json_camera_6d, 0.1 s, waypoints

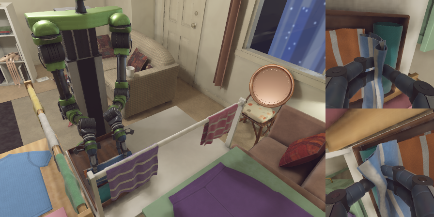R -340 309 1036, 14 98 13, -36 -7 93, 0, tips 0 -7 142, 12 8 145, -12 9 145. L -210 257 1117, 17 98 14, 51 4 -86, 0, tips 0 9 143, 12 -9 145, -12 -8 145. Base. Camera 1004, 5 -80 -59
{"right": {"position": [-0.340, 0.309, 1.036], "rotation": [-0.922, 0.180, -0.342, -0.359, -0.068, 0.931], "gripper": 0.000, "thumb": [0.000, -0.007, 0.142], "index": [0.012, 0.008, 0.145], "middle": [-0.012, 0.009, 0.145]}, "left": {"position": [-0.210, 0.257, 1.117], "rotation": [0.845, -0.217, 0.489, 0.508, 0.037, -0.861], "gripper": 0.000, "thumb": [0.000, 0.009, 0.143], "index": [0.012, -0.009, 0.145], "middle": [-0.012, -0.008, 0.145]}, "base": [0.000, 0.000, 0.000]}

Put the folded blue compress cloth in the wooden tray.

{"right": {"position": [-0.354, 0.317, 1.058], "rotation": [-0.920, 0.189, -0.345, -0.357, -0.035, 0.933], "gripper": 0.000, "thumb": [0.000, 0.006, 0.135], "index": [0.012, -0.003, 0.139], "middle": [-0.012, -0.003, 0.140]}, "left": {"position": [-0.224, 0.265, 1.139], "rotation": [0.843, -0.221, 0.491, 0.504, 0.004, -0.864], "gripper": 0.000, "thumb": [0.000, -0.007, 0.135], "index": [0.012, 0.002, 0.140], "middle": [-0.012, 0.003, 0.140]}, "base": [0.000, 0.000, 0.000]}
